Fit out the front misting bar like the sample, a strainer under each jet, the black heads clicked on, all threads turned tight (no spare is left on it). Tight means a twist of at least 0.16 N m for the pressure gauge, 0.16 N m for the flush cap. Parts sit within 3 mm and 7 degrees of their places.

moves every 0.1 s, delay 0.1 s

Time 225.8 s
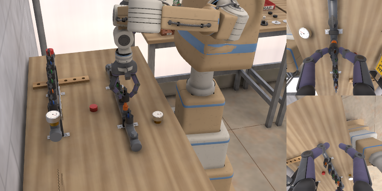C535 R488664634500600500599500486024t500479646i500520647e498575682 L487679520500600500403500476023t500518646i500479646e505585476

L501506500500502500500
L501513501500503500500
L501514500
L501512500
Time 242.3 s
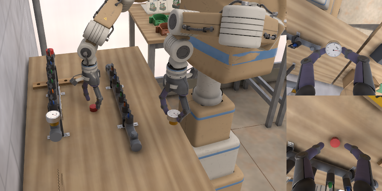C535 R454700537501600500437500578050t500467646i500533647e485606578 L525664472500600500570500428036t500525645i500473646e555573434

R501512504t500505500i500495500 L453499523500479500500
R502507502t500505500i500495500 L448503525500476500500
R502501502t500505500i500495500 L449510525500476501500
Rt500505500i500495500 L460524520500481501500
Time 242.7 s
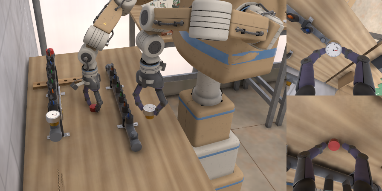C535 R453704538501600500437500578039t500472646i500528647e485609577 L503667481501600500590499455036t500525645i500473646e539576447

Rt500505500i500495500 L474535513500487501500e475525522
Rt500505500i500495500 L487533507500493502500
Rt500505500i500495500 L496523502
Rt500501500i500499500 L501513501
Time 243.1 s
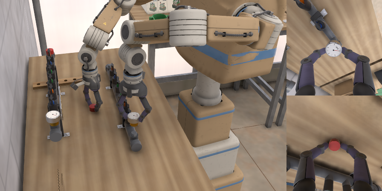C535 R453704538500600500437500578030t500477646i500524647e485608578 L495680485501600500594500467036t500525645i500473646e531585453

R502497502t500510497i500485495
R502489502t500519492i500470487
R502478502t500527487i500461479
R502462502i500463481e495478505
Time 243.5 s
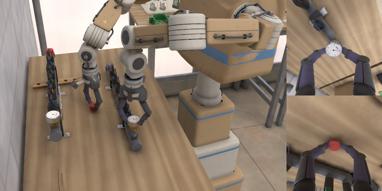C535 R453700538500600500437500578026t500479646i500522646e484605579 L496682485500600501594500467036t500525645i500473646e531586453

R502451505t500526488i500462481e494471510
R504446515500498500500
R506448528500495500500
R509465544500492499500
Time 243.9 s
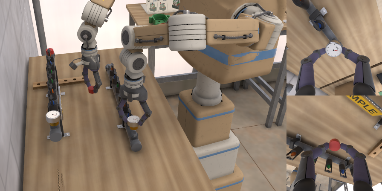C535 R454679543499600499434500575026t500480645i500522646e478589590 L496682485500600501594500467036t500525645i500473646e531586453

R511482557501490499500
R512493563501488499500
R512497566501487499500
R512499564500488499500
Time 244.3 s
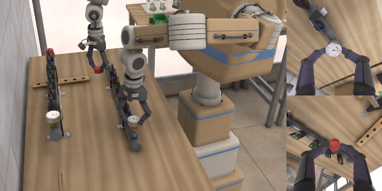C535 R459674568499600499422500563026t500480645i500522646e473582617 L495682485500600501594500467036t500525645i500473646e531586453

R513500564500488499500
R513500564501488499500
R512502561501488499500
R511512552501490499500
